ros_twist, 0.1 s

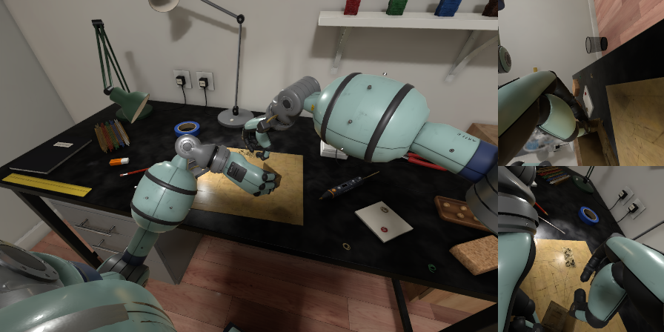R 533 253 128, 0 1 -100, 41 91 1, 5, tips 18 32 107, 18 62 108, 7 43 74, -10 41 66. L 489 185 91, 75 -36 -55, 42 91 -2, 0, tips 16 -41 124, 18 -53 125, 6 -45 63, -10 -43 55. Camera 121 42 477, 67 38 -64, 49 -87 -1

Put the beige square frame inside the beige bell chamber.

right_twist: {linear: {x: 0.016, y: -0.013, z: 0.035}, angular: {x: 0.08, y: -0.05, z: -0.15}}
right_gripper: {position: 0.014}
right_thumb: {thumb_x: -0.001, thumb_y: -0.037, thumb_z: 0.005}
right_index: {index_x: -0.001, index_y: 0.032, index_z: 0.000}
right_middle: {middle_x: 0.000, middle_y: 0.000, middle_z: 0.000}
right_ring: {ring_x: 0.000, ring_y: 0.000, ring_z: 0.000}
left_twist: {linear: {x: 0.002, y: -0.003, z: -0.025}, angular: {x: 0.00, y: 0.00, z: 0.00}}
left_gripper: {position: 0.000}
left_thumb: {thumb_x: 0.000, thumb_y: 0.000, thumb_z: 0.000}
left_index: {index_x: 0.000, index_y: 0.000, index_z: 0.000}
left_middle: {middle_x: 0.000, middle_y: 0.000, middle_z: 0.000}
left_ring: {ring_x: 0.000, ring_y: 0.000, ring_z: 0.000}
